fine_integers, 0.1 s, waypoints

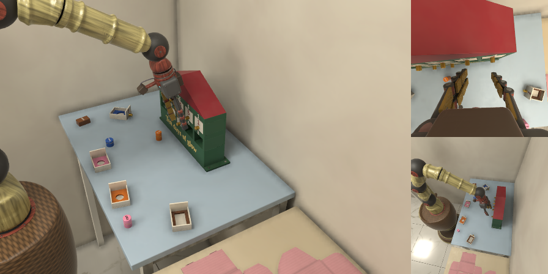R 593 -196 184, 23 -9 -97, -37 -93 0, 62. Base. Camera -149 -967 881, 61 54 -59, 67 -74 1
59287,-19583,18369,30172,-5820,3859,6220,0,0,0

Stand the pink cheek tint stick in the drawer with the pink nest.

51490,-21017,18381,28945,-10047,2913,3744,63,0,0
